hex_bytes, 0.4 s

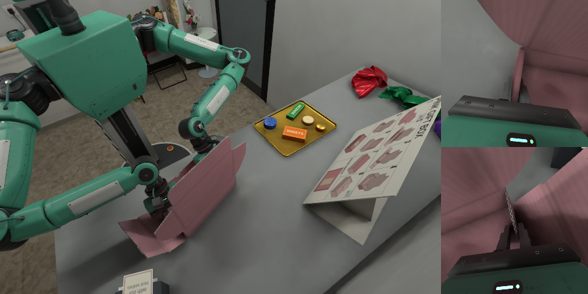R -204 677 255, 29 86 -41, -81 0 -58, 17. L -53 668 420, 43 83 -36, -65 0 -76, 11. Base. Camera 695, -7 77 63, 100 9 0

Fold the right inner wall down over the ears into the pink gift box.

9008046297ED7FD801E4A800800800800800800E8B800800800
